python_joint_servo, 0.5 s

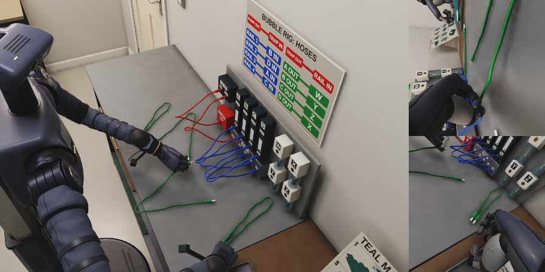R joints 14 79 -44 97 109 -34 -40, 429 -394 43, -9 13 -99, 82 58 0, 11, tips 17 28 106, 17 66 108, 6 44 74, -10 40 66, -22 39 59. L joints 20 29 -56 108 7 -42 -30, 502 28 39, 73 10 -68, -14 99 0, 0, tips 16 -36 124, 16 -56 125, 7 -45 63, -10 -43 56, -22 -42 51. Torso joints 791. Base. Camera 170 -858 1157, 30 64 -71, 90 -43 0
right.servo_j([0.242, 1.379, -0.761, 1.686, 1.897, -0.592, -0.702])
right.gripper.move(0.011)
right.move_thumb(0.017, 0.028, 0.106)
right.move_index(0.017, 0.066, 0.108)
right.move_middle(0.006, 0.044, 0.074)
right.move_ring(-0.010, 0.040, 0.066)
right.move_little(-0.022, 0.039, 0.059)
left.servo_j([0.341, 0.502, -0.978, 1.887, 0.115, -0.726, -0.522])
left.gripper.move(0.000)
left.move_thumb(0.016, -0.036, 0.124)
left.move_index(0.016, -0.056, 0.125)
left.move_middle(0.007, -0.045, 0.063)
left.move_ring(-0.010, -0.043, 0.056)
left.move_little(-0.022, -0.042, 0.051)
torso.move(0.791)
base.move(0.000, 0.000, 0.000)

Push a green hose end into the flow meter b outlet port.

right.servo_j([0.459, 1.145, -0.797, 1.666, 1.646, -0.827, -0.593])
right.gripper.move(0.012)
right.move_index(0.017, 0.065, 0.107)
right.move_little(-0.021, 0.039, 0.059)
left.servo_j([0.342, 0.502, -0.978, 1.886, 0.116, -0.725, -0.522])
left.move_thumb(0.019, -0.063, 0.113)
left.move_index(0.022, -0.029, 0.110)
left.move_middle(0.006, -0.045, 0.063)
left.move_little(-0.021, -0.041, 0.052)
